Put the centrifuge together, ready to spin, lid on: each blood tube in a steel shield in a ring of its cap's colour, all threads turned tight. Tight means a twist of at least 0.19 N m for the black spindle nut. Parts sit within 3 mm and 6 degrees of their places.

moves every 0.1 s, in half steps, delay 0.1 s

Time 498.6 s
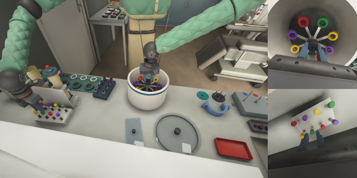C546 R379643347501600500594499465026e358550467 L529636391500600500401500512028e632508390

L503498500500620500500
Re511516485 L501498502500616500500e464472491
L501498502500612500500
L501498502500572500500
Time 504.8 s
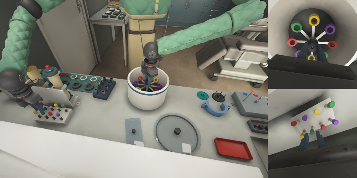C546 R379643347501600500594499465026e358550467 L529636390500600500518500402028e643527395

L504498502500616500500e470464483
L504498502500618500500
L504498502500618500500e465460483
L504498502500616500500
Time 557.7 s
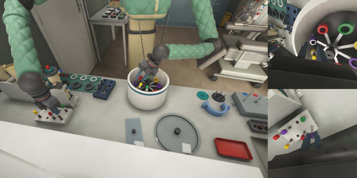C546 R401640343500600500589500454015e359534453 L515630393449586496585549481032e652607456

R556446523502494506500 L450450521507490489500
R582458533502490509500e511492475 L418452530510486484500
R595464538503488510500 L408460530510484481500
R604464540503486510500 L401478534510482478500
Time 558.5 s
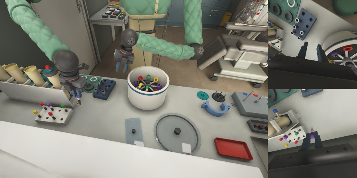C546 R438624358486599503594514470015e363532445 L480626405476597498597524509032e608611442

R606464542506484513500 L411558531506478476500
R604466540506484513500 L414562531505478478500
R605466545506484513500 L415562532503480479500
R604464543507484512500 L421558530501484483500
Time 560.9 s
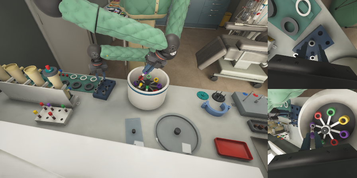C546 R523618392451587510587547515015e433524387 L450650415500600500595500531032e570612446

R491526505503502500500
R482540507
R478544508
R475546508
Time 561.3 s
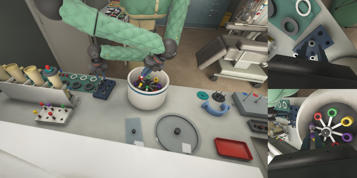C546 R520624392452587512587547515015e432527388 L450650415500600500595500531032e570612446

R469554510
R469554510
R472546508 L501500502
R480534507 L498506501
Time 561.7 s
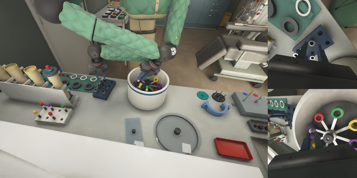C546 R515633393452587511587547515015e429532390 L450650415500600500595500531032e570612446

R487526506 L498514501
R490518506 L501518502
R491516505 L503518500
R497506505 L500512500
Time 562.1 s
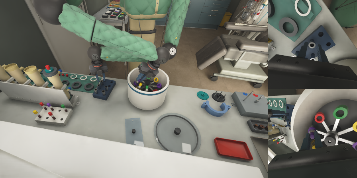C546 R514634394451587511587547515015e428532391 L450653415500600500595500531032e570613447

R503498503 L498504501
R503496503 L501498502
R503496503500500500511 L503496503500500500468
hold
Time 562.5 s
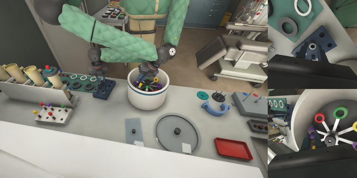C546 R514634393452587512587547515015e429532390 L449655414500600500595500531032e570613448

hold
hold
R504494502
R508486501
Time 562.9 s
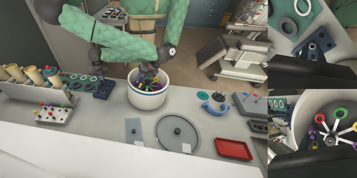C546 R514634394451587512587547515026e429532390 L449655415500600500595500531022e570613448

R514472498
R520458496499500498500
R515448493499502498500
R483448486497504497500
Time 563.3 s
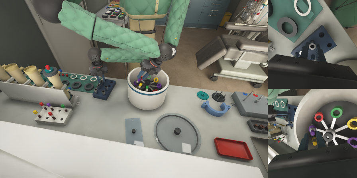C546 R517628393452587511587546515026e430530390 L449655415500600500595500531022e570613448

R445454475495508494500 L501496502
R415466470494510492500 L501490502
R399474464491510492500 L501478502
R395484465492512491500 L501460502
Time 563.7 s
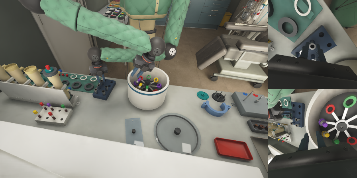C546 R505620387456589511590543508026e417523394 L449654415500600500595500531022e570613448

R394490461492512491500 L504444502
R398498463491514489500e404482563 L511438501501502502500e498484478
R398506463491514489500e411486565 L520440499504504502500e508486475
R395512463491514489500e414494569 L540444492507508505500
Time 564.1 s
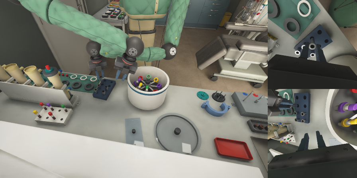C546 R480620378465593509594535496026e391517409 L451642414499600501595500530022e572611444

R397516464491514489500e420496570 L556450489509512505500
R397518464491514489500 L571452485511516507500e566482460
R398520463493516488500 L574452485509518508500e584454429
R398522463493516488500 L575450484511518509500e598428405
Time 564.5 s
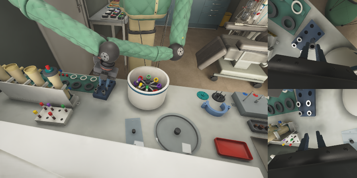C546 R458624370474596507595527484026e375516424 L464632411495600507598503520022e586608436

R398524463491516486500 L575448484513518510500e594432416
R397526464491516486500 L577448485515518511500e584454448
R398524466493514488500 L575450487513520512500e580458462
R395522465494514490500 L577448485512520514500e584450460
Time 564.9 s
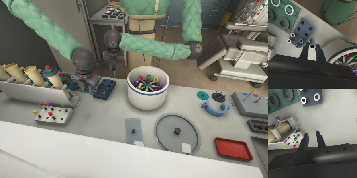C546 R439629363483598504595518473026e367516434 L477623408490598516599509509022e601599426

R399522464495514488500 L575450487512520511500e576458473
R398524463495514488500 L577452485513520512500e570474490
R399524464495514488500 L577456483512520514500
R398522466494514490500 L581466481510518515500
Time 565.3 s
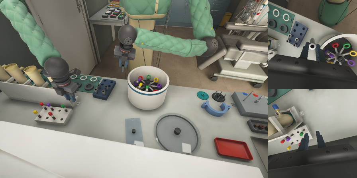C546 R418635355492600503593509464026e360516444 L492613405484595526598518496022e618591421

R397520464495514491500 L585476483509518514500
R404516466495512491500 L585498486509518514500
R415514470496508493500 L582518486509516514500
R439516481499504496500 L576540488509514514500
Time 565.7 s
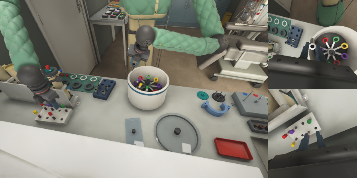C546 R397639348499600500589501455026e358518449 L509611401478591534595529485022e635589424

R470514489499502498500 L568548490507514512500
R490510498 L557552494506512510500
R497500500 L543544498504508507500
R501496502 L525534502501504504500
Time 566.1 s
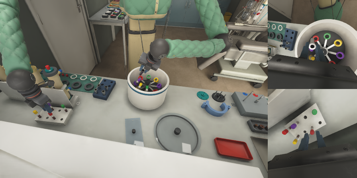C546 R391642345501600500589499454026e358520449 L522621399474587541590537478022e647591432

L509520505
L502508506
hold
hold
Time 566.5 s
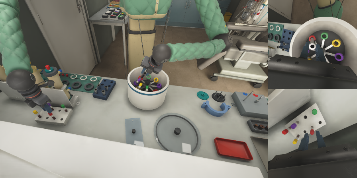C546 R390642345500600500589499454026e358520449 L524625399473587542589539477022e650592435

hold
L500506503
R503498503 L495516507503498500500
R500510503 L492526515506486495500
R497522500 L490532519508474488500
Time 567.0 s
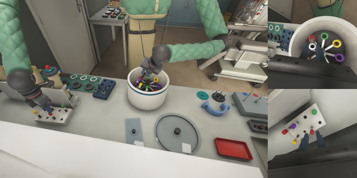C546 R391643345500600500589500454026e358520449 L523627400473587542590539478022e649593436

R500528500 L488540523510466484500
R501528502e520518470 L485554528510466484500
R501518504 L488536520508474488500
R501504502 L495518512504484492500
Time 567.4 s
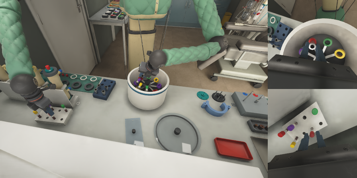C546 R390649345500600500589500454026e359523447 L520636404473586542595530500022e647598440

L499508508502492496500
hold
hold
R501496502500500500474 L501496502500500500510
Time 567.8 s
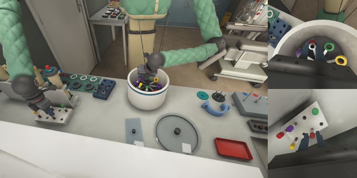C546 R390650345500600500589499454026e360523446 L519639405473587542596526508022e646600441

hold
hold
hold
L503496500
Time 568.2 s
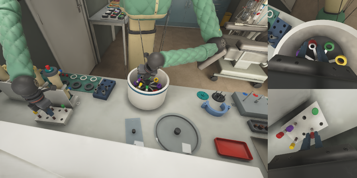C546 R390650345501600500589499454015e360523446 L519638405473587542596526508032e646600441

R503484503 L505486496
R503466503 L506474492
R503442503 L504458492495496497500
R507430505 L492446496491494492500
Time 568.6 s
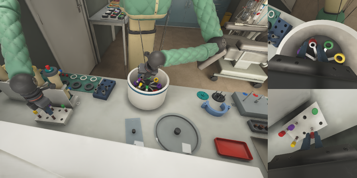C546 R390645345500600500589499454015e358520448 L520634404473587541596525509032e646599440

R528432508503500500500 L463436505486490486500
R556446513505500503500 L435438510482486481500
R583458521507500505500 L416454505479482478500
R600464529508500506500e520492465 L410470495478482477500e396482438
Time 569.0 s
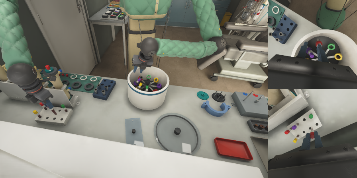C546 R398634347499600502589502454015e357517450 L511624404480593530598517514032e640597434

R608466535509500505500e522492461 L407488495476482478500e391482445
R612464540509500505500e523494459 L408500496472480479500
R608466545509500505500e526500457 L415518501472480479500
R610462546511500507500 L419534500472480482500
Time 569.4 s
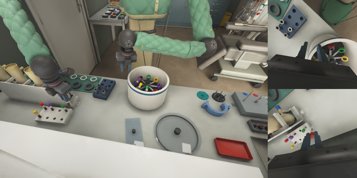C546 R419628354495600508588508454015e359515445 L492623403492599511597505526032e620594423

R610462546511500507500 L424548496472480482500
R608464545511500507500 L427558494472480485500
R610466544512500505500 L424564491470480486500
R607468543512500505500e547500437 L427566491470482486500e399500504
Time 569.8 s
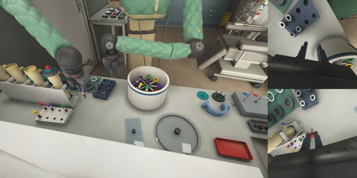C546 R441621363490598515588515455015e364514438 L475633402505600492592499539032e599594421

R608466545512500508500e550498435 L430564491474484488500e403498506
R608464545512500508500e554500434 L440558493478486492500e414500510
R610464546511500507500e558506435 L459546498486492496500
R607464543511500507500e559504437 L482530500493498498500
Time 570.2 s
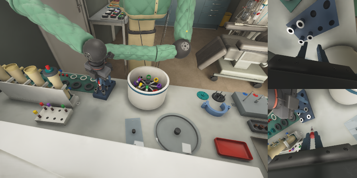C546 R462615371485596523587524457015e373513426 L461647400515596476587499549032e581595423

R608464545511500507500e562502437 L494514502
R605464547511500507500e566506439
R605466547511500507500e568504441
R604472546511500507500e575508440
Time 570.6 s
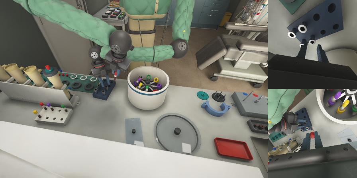C546 R484608380481593530586531459015e385513413 L460650400515595474587499549032e577595424

R607482546511500507500e582512439
R610494546511500507500
R611512542509500505500
R605528537508502504500
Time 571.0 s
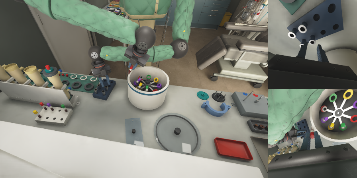C546 R506605389476590537584538461015e402515401 L460650400515595474587499549032e577595424

R594542534508502504500
R577550529505500503500
R552544522504500502500e559534480
R528530515e534522490
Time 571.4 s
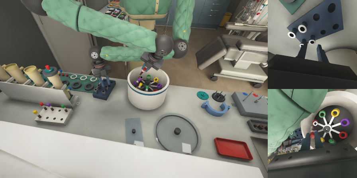C546 R525616395474587542583543463015e422525391 L460650400515595474587499549032e577595424

R512514508
hold
hold
hold
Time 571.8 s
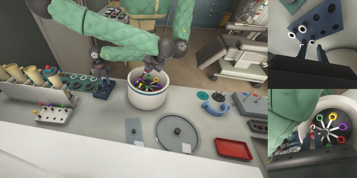C546 R526618396474587542583542463015e424526391 L460650400515595474587499549032e577595424

hold
hold
hold
R501498502
hold
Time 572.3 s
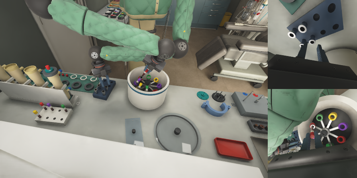C546 R526618396474587542583542463015e424526391 L460650400515595474587499549032e577595424

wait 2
Le496510511
Le494530531
Le490542545
Le488544552
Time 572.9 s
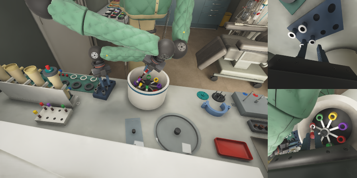C546 R526618396474587542583542463015e424526391 L460650399515596475587499549032e577598427

Le486542551
Le484540553
Le481536552
Le484526543
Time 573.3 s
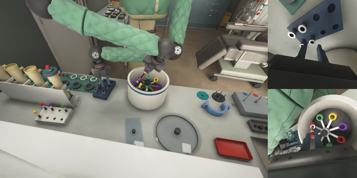C546 R526618396474587542583542463015e424527391 L460650400515596475587499549032e575607438

hold
hold
hold
R501502502
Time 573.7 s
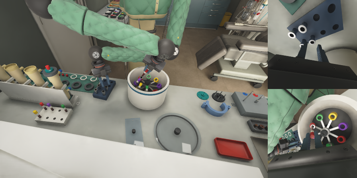C546 R526618396474587542583542463015e424526391 L460650400515596474587499549032e573611444

R500506500
R497512505
R495518512
R491532518
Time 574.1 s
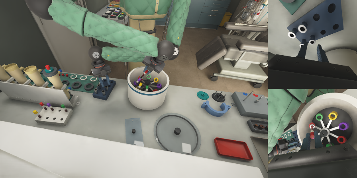C546 R525620396474587542583542463015e424527391 L460650400515595474587499549032e573611443

R490540522
R486548527
R485554531
R483552530
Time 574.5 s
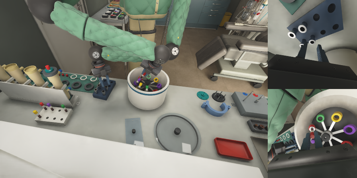C546 R523628400474587542583542463015e423531393 L460650400515595474587499549032e573611443

R487542524 L501498502
R490532519 L501506502
R493522514 L500514500
L503520500
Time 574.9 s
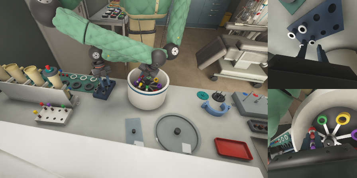C546 R521634403474587542583542463015e422536394 L460651399515595474587499549032e573611444

R495518512 L503518500
R498508507 L501512502
R500498503 L498504501
R501496502
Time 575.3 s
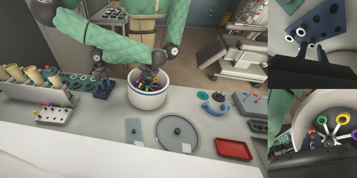C546 R521634403474587542583543463015e422536394 L459655399515595474587499549032e573612445

hold
hold
R503498503498500501511 L504496502500500500467
hold
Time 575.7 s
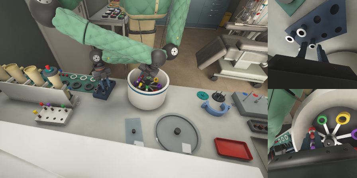C546 R521634403474587542583542463015e421536394 L459655399515595474587499549032e573612445

hold
hold
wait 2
R501496502
R505486496
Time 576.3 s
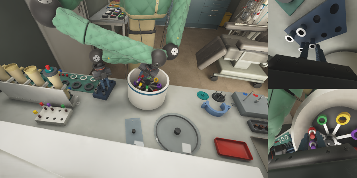C546 R521634403474587542583543463026e422536394 L460655399515595475587499549023e573612445

R508472491 L501496502
R509458482e504476492 L501488502
R501450476499500498500e493470495 L503478503
R470450470497500497500e461466509 L503458503
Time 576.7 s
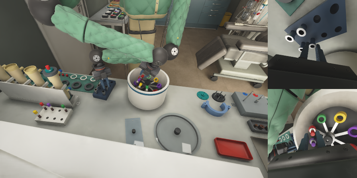C546 R522630401474587542583543463026e422533393 L460654399515595475587499549023e573612445

R436458470498502494500e431468527 L503442503
R411468465496504493500e413468539 L509434505503502500500
R398472463495504491500 L522432505507504499500
R395482463495504491500 L545434507509508498500
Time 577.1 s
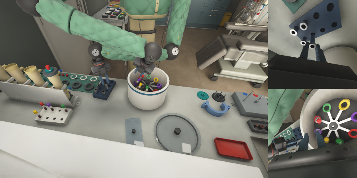C546 R511621394478589540584538461026e409525398 L460644400515596475587499549023e573610442

R398490460495504491500 L562434508512510498500e542490478
R396500460494504490500 L571432510516512497500e552484469
R396508460494504490500 L574432511517512496500e564456433
R395516463494504490500 L571434510517512496500e575428409
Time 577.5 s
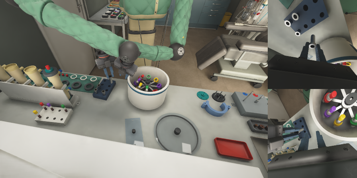C546 R486619384487592537585529457026e386520414 L473629401514598484591494541023e586606435

R395520463494504490500 L570434509519514497500e578416406
R394524464494506490500 L574432511520514499500e578420419
R399526464494504490500 L574440511520514499500e575430437
R397528464494504490500 L583444509520516499500e587418435
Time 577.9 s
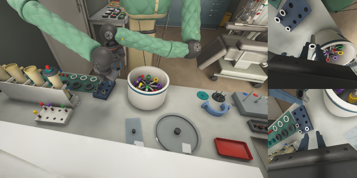C546 R467624377495594534586522453026e376519424 L485618403515599492594488532023e598595422

R398528463494504490500 L587456508521516500500e597400432
R398530463494506490500 L593476505520514502500e605388435
R398528460494506490500 L596494503520514502500e607384447
R400526461494504490500 L594512500520514502500e599386459
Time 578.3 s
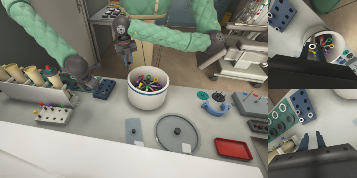C546 R443631368504595530585512449026e365520437 L505610404514599505597485518023e624570407

R395526463494504490500 L594524497520514502500e592392470
R395524465495504491500 L589534493517512501500e579436494
R396522470495504491500 L580542490515510503500e568480516
R402520480496504493500 L565546487513508503500
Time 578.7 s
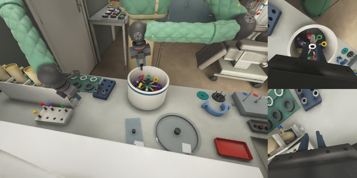C546 R424636361511596527584505447026e362521442 L521614403514598515598484508023e639556404

R412516488496502493500 L548544486510508502500
R438518497 L528536492
R464518504 L513524500
R487510503498502501500
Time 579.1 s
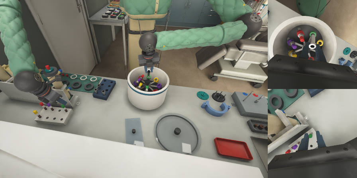C546 R406641358517595525584499445026e359522447 L531623400514597521599486502023e648558408

hold
R503496503 L501498502
hold
hold
